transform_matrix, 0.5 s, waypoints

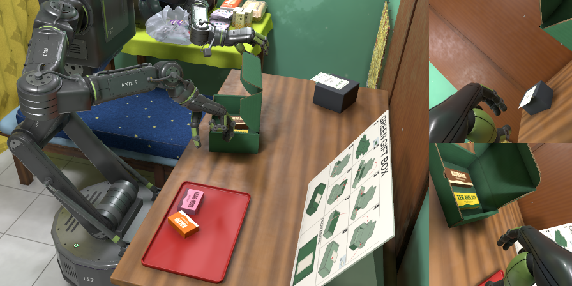R 488 -271 916, 20 -23 -95, 76 65 0, 66, tips 15 6 125, 24 87 126, 6 87 125, -10 41 66, -21 40 59. L 516 237 949, 66 29 -69, -72 -2 -70, 24, tips 15 -27 124, 24 -66 125, 6 -67 125, -10 -41 66, -21 -39 60. Base. Camera 762 -1261 1615, -21 79 -57, 96 27 2
right matrix: -0.625 0.756 0.198 0.488 0.718 0.655 -0.234 -0.271 -0.306 -0.004 -0.952 0.916; gripper: 0.066; thumb: 0.015 0.006 0.125; index: 0.024 0.087 0.126; middle: 0.006 0.087 0.125; ring: -0.010 0.041 0.066; little: -0.021 0.040 0.059
left matrix: 0.215 -0.715 0.665 0.516 -0.958 -0.023 0.285 0.237 -0.189 -0.698 -0.690 0.949; gripper: 0.024; thumb: 0.015 -0.027 0.124; index: 0.024 -0.066 0.125; middle: 0.006 -0.067 0.125; ring: -0.010 -0.041 0.066; little: -0.021 -0.039 0.060
base: 0.000 0.000 0.000

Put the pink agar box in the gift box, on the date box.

right matrix: -0.100 0.995 0.028 0.481 0.945 0.104 -0.310 -0.385 -0.311 -0.005 -0.950 0.906; thumb: 0.015 0.006 0.124; ring: -0.010 0.040 0.066; little: -0.021 0.039 0.059
left matrix: 0.215 -0.716 0.664 0.516 -0.958 -0.022 0.286 0.237 -0.190 -0.698 -0.691 0.949; thumb: 0.015 -0.028 0.124; index: 0.024 -0.066 0.126; middle: 0.006 -0.066 0.126
